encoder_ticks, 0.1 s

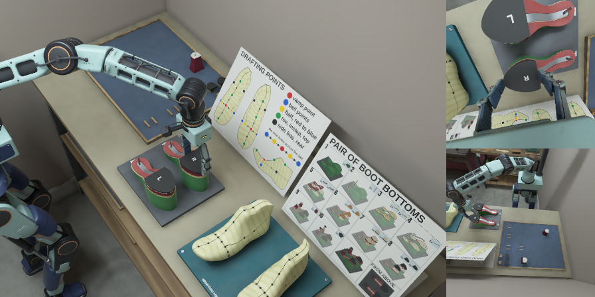R joints 31 64 -35 45 32 77 -55, 519 -472 129, 1 0 -100, 1 100 0, 87. Torso joints 412. Base. Camera 8 -1260 1323, 39 50 -77, 79 -61 1
2406,2782,1648,2560,2417,2926,1417,87,412,0,0,2048

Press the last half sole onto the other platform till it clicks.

2409,2782,1648,2552,2417,2933,1418,97,413,0,0,2048
